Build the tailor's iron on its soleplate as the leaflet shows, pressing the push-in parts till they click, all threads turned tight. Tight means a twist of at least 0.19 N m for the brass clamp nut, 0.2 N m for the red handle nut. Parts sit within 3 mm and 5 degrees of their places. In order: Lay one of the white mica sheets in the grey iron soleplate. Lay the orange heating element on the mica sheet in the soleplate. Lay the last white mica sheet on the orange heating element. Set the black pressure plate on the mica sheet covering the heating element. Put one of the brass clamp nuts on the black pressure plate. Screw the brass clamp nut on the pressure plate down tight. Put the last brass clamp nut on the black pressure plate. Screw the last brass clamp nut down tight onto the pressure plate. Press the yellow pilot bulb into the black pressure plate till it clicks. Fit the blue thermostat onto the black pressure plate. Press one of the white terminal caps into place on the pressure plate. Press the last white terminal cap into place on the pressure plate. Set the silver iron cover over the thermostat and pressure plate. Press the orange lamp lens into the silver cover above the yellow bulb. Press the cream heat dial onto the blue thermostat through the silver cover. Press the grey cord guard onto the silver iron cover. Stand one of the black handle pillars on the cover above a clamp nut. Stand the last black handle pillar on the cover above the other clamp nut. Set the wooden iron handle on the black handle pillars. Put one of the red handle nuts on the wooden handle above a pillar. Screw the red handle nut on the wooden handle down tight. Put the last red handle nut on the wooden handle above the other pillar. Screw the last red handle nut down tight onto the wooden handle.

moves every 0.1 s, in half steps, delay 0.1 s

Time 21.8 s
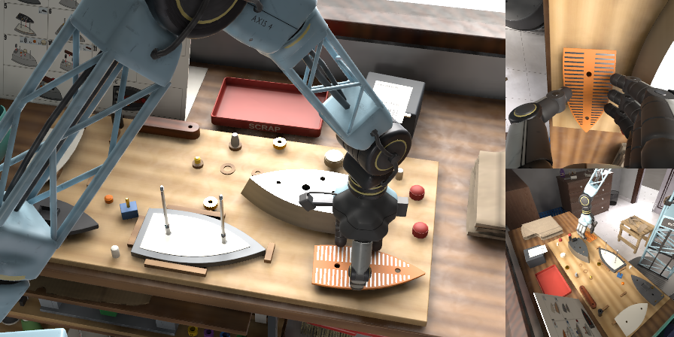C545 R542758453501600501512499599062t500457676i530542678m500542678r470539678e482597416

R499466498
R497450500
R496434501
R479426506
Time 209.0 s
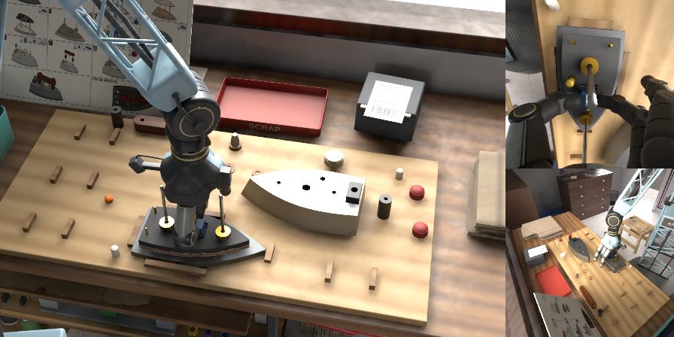C545 R473757471498600502520499598017t500477657i530594676m500517659r470598675e426588438

R501526502
R501530502
R501528502
R501528502
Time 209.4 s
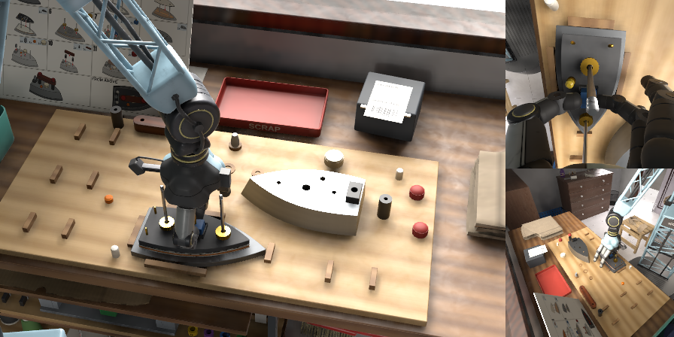C545 R473758471499600502520498598018t500476655i530594676m500517658r470598675e427589439

hold
hold
R501516502
R501504502
R501498502
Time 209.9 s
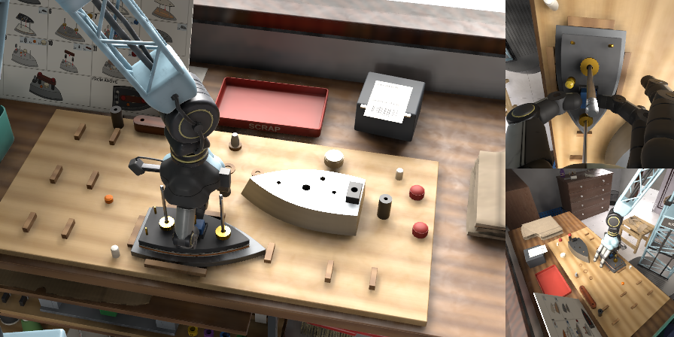C545 R473758472499600502520499598018t500476655i530594676m500517658r470598675e426589439

R500494500
R501492502
R501490502m500469479r500499500
hold
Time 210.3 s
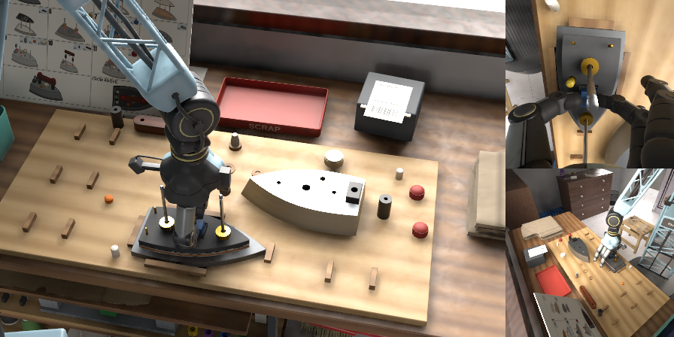C545 R473757471498600502520499598017t500477657i530594676m500517660r470598675e426588438

hold
Rr500498501
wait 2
R500496500t500511495m500483491
R500500500t500500499m500499500r500501499
Rt500499500m500500501
Rm500500499
Rt500500499m500500499
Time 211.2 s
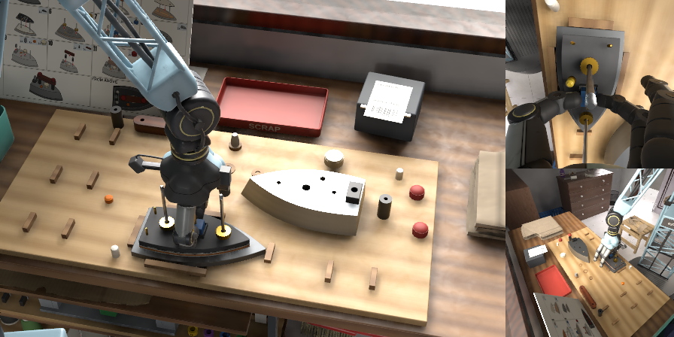C545 R473757472498600502520499598020t500474658i530594676m500518661r470596676e426588438

R500498500t500500499i500502499m500501499r500503499
R500490500t500496499i500504498m500505499r500504498
R500478500t500494500i500516491m500509499r500514492
R500460500t500495500i500520489m500507499r500516490
R500444500t500499501i500517490m500504500r500516490e465472471
